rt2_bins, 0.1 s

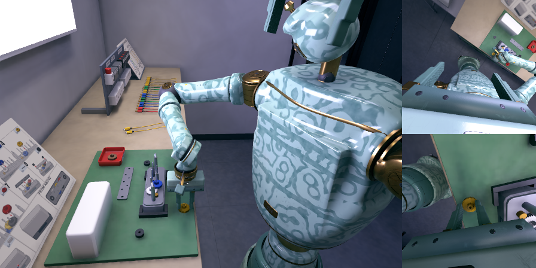R 353 -168 33, 1 0 -100, 94 -35 1, 29. L 298 107 595, 17 0 -99, 0 -100 0, 110. Base. Camera 594 389 631, -40 -78 -48, -90 44 4

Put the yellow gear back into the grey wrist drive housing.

0 128 128 128 128 128 128 238 128 128 128 128 128 128 0 128 128 128
